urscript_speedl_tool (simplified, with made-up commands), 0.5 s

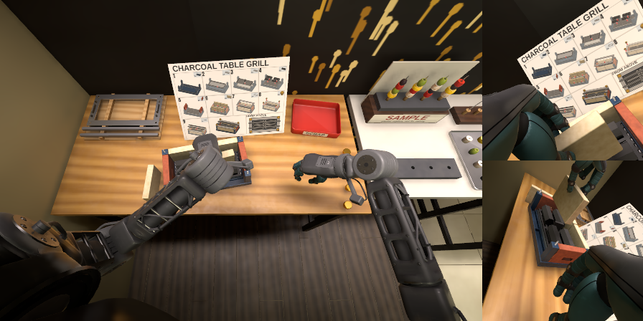R 203 661 232, 0 100 2, -90 -1 44, 20, tips 15 29 124, 24 65 125, 6 64 125, -10 40 66. L -80 599 273, -2 100 4, 28 4 -96, 17, tips 15 -31 124, 23 -62 126, 6 -62 125, -10 -42 56. Base. Head 35 66. Camera 824, 0 91 40, 100 0 0

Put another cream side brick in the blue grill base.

right: speedl(in_tool([0.000, 0.000, 0.000, 0.00, 0.00, 0.00]), a=5)
right: rq_move(202)
right: set_thumb([0.000, 0.000, 0.000])
right: set_index([0.000, 0.000, 0.000])
right: set_middle([0.000, 0.000, 0.000])
right: set_ring([0.000, 0.000, 0.000])
left: speedl(in_tool([0.043, 0.038, 0.063, -0.01, 0.00, 0.16]), a=5)
left: rq_move(249)
left: set_thumb([0.000, 0.000, 0.000])
left: set_index([0.000, 0.000, 0.000])
left: set_middle([0.000, 0.000, 0.000])
left: set_ring([0.000, 0.000, 0.000])
set_base([0.000, 0.000, 0.000])
set_head([0.00, 0.00])
